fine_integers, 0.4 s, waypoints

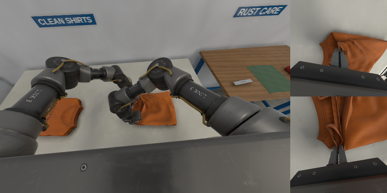R 352 31 50, 3 -23 -97, -2 -97 23, 4. L 539 21 48, -1 -35 -94, -2 -94 35, 3. Base. Head -5 58. Camera 119 -5 735, 53 -5 -85, -9 -100 0
35224,3131,5011,29042,-185,470,445,53933,2099,4837,27888,-293,-83,326,0,0,0,-876,10126

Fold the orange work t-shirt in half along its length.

35175,3138,4944,29041,-196,437,191,53895,2224,4691,27904,-287,-69,150,0,0,7,-881,10129
